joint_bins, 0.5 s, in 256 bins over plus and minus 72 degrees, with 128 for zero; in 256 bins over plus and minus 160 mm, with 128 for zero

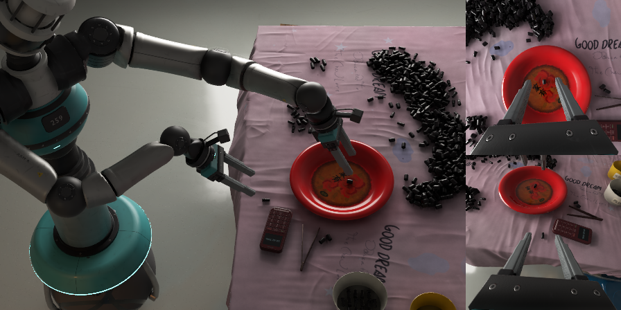R joints 67 -11 -86 79 -144 59 46, 418 294 80, 45 54 -71, 76 -65 -1, 50. L joints 58 48 -31 54 -139 81 28, 542 510 91, 33 26 -91, 61 -79 0, 50. Torso joints 83. Camera 1311 -388 1510, -53 38 -76, 64 76 -6

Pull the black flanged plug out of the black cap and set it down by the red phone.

132 133 132 142 131 138 131 159 130 132 129 140 130 139 132 161 128
